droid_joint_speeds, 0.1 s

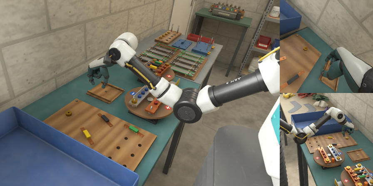R joints 38 7 84 4 -85 3, 614 -283 122, -1 0 -100, 100 -7 -1, 19, tips 15 23 124, 15 71 125, 7 43 74, -10 41 65, -22 39 60. Torso joints 396. Base. Camera 279 385 598, 18 -81 -56, -95 -30 12

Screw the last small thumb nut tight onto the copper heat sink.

[0.23, -0.35, -0.69, -0.31, 0.52, 0.02, 0.80, 0.000, 0.000, 0.000, 0.000, 0.000, 0.000, 0.000, 0.000, 0.000, 0.000, 0.000, 0.000, 0.000, 0.000, 0.000, 0.000, 0.000, 0.000, 0.00]
